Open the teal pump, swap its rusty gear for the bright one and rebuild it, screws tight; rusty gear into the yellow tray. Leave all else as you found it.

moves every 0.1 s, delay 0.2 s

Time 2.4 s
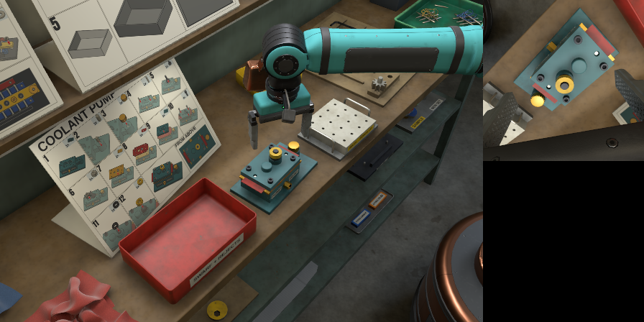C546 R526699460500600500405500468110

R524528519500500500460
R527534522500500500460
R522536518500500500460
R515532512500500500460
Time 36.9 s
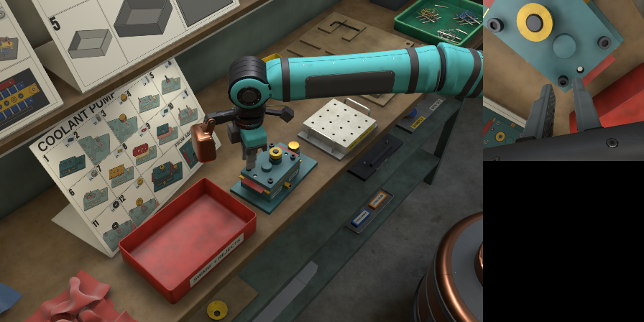C546 R509717460500600500532500405021

R502508501
R502509501
R502508501
R501506500
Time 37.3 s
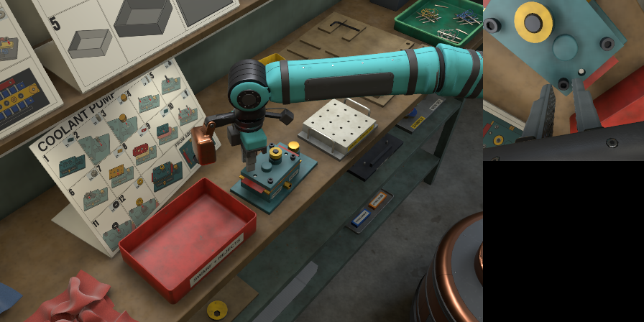C546 R509720460500600500532500405021

R501502500500500500479
hold
hold
hold
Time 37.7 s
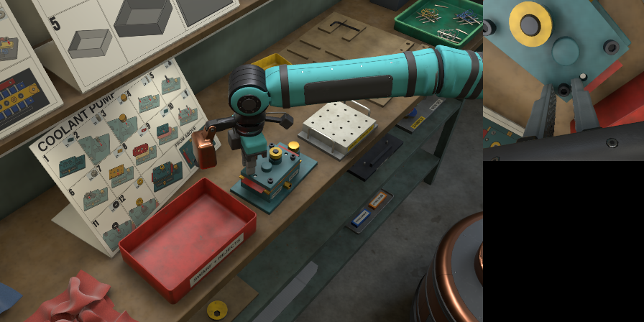C546 R509723460500600500532500405011

R501498501500496501500
R501498501500477501500
R501498501500455500500
R501498501500439500500
R501498501500434500500
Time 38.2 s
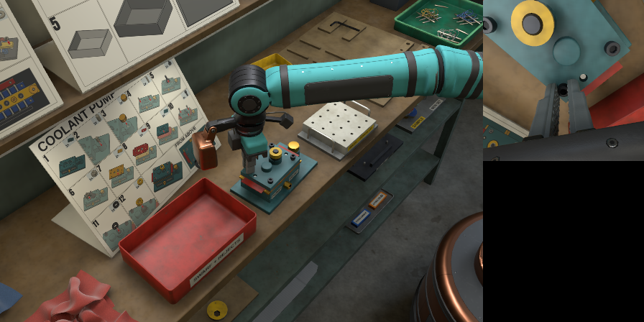C546 R509723460499600500546500411011

R501498501500434500500
R501499501500434500514
R501499501500450500504
R501499500500472500500
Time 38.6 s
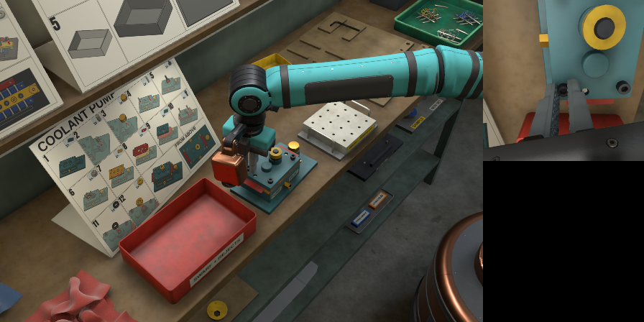C546 R509723460499600500596500472011

R503498500
R506498500
R507498497
R506498492
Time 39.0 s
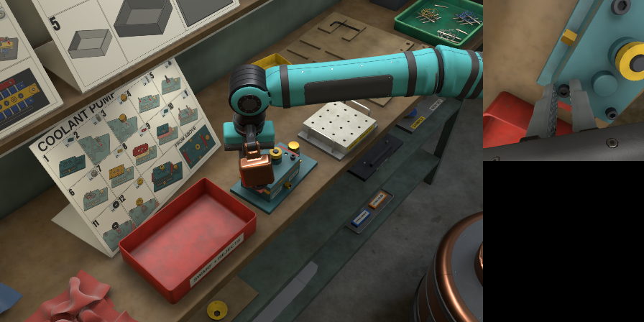C546 R509723460500600500600500507015

R503498490
R499497493
R496497501
R495498509
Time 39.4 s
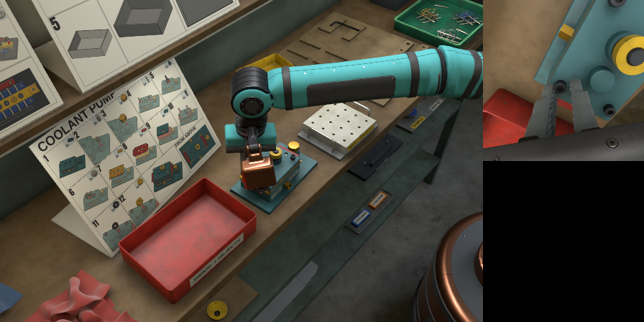C546 R510723458499600500600501506016

R495499514
R497499517
R500499513
R504500508
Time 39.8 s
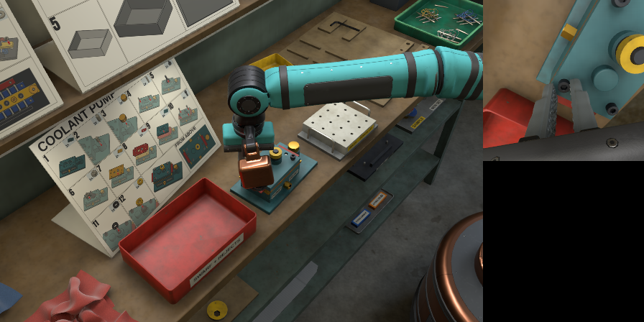C546 R509722461500600500600500506017

R506499499
R508499492
R507498487
R506498484
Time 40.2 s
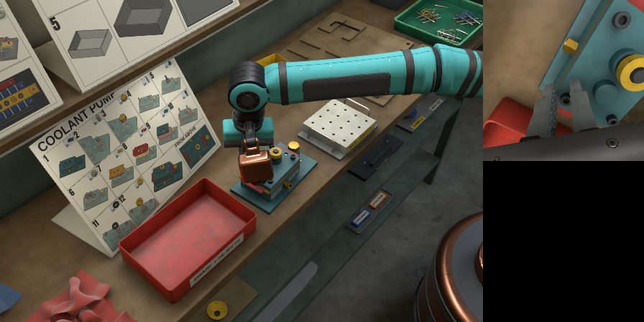C546 R509723463500600500600500506016

R503497487
R499497492
R496498501
R494498509
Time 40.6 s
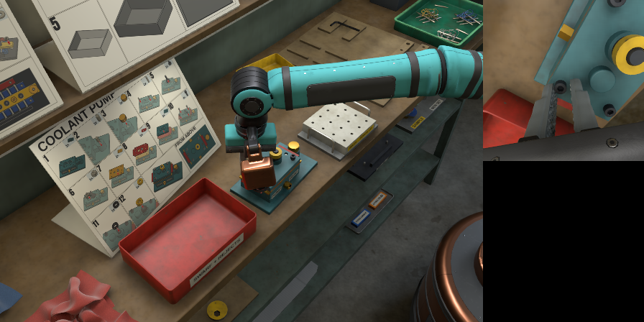C546 R510723458499600500600501506016

R495499515
R497499517
R500499514
R504499508
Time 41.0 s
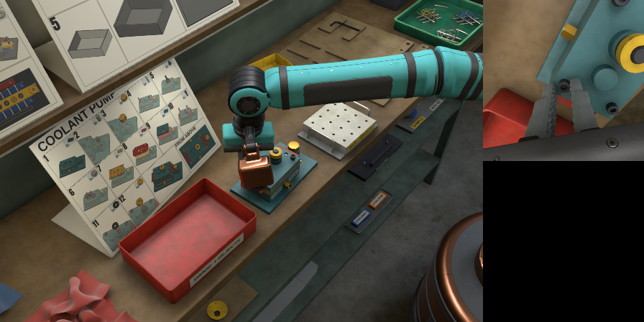C546 R509722461500600500600500506017

R506499499
R508499492
R507498486
R506498484
